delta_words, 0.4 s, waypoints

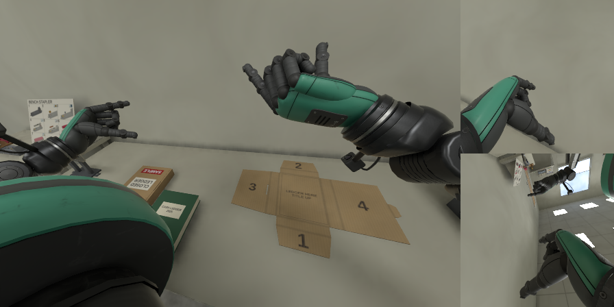R 83 32 284, -13 -59 80, -99 14 -6, 72, tips 15 -12 123, 16 105 124, 6 44 74, -10 40 66, -21 39 60. L -281 138 380, 84 18 51, 40 43 -81, 72, tips 15 12 123, 16 -105 124, 6 -44 74, -10 -40 66, -21 -39 60. Base. Camera 495, -5 59 81, 100 9 0

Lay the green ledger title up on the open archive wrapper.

R left 64 down 102 away 58 tipnear 52 ccw 13 tipleft 60 close 1t500500500i500500500m500500500r500500500l499500501 L right 0 close 1t500500500i500500500m500500500r500500500l499500501 B500500500
